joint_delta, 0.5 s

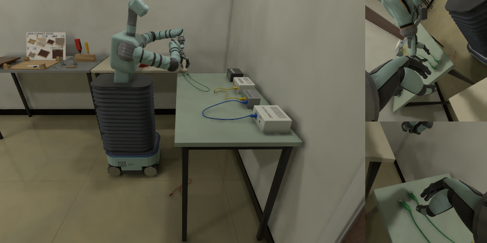R joints 84 0 -58 86 69 -115 99, 456 194 876, 0 -4 -100, 90 44 -1, 20, tips 13 23 104, 20 56 105, 5 56 105. L joints 22 89 1 109 146 -88 -33, 438 349 940, 10 2 -99, -16 99 0, 26, tips 13 -20 105, 20 -59 105, 6 -59 105. Torso joints 168. Base. Camera 428 -1546 1343, 1 87 -50, 100 -1 0

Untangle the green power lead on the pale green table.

R479483475490459519532501t500499501i500500500m500500500 Lt500501499i500500500m500500500 B500500500
